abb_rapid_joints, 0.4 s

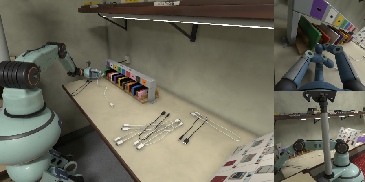R joints -55 77 59 92 -93 55, 517 369 48, 78 -62 -8, -63 -77 -9, 16, tips 0 29 102, 6 3 143, 11 -7 130. Torso joints 287. Base. Camera 3 -806 536, 54 70 -46, 80 -60 1
MoveAbsJ [-55.0,76.8,58.7,92.0,-93.2,55.2], vmax, fine, tool0;
g_MoveTo 16.4;
Set_thumb [0.0,28.8,102.0];
Set_index [6.4,2.7,142.8];
Set_middle [10.6,-7.4,130.4];
Set_torso [287.3];
Set_base [0.0,0.0,0.0];

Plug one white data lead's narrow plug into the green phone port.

MoveAbsJ [-55.2,76.4,60.1,92.3,-93.0,56.1], vmax, fine, tool0;
g_MoveTo 17.0;
Set_thumb [0.0,28.7,102.1];
Set_index [-7.4,-4.2,134.2];
Set_middle [11.3,-6.0,130.9];
Set_base [-0.1,0.0,0.0];
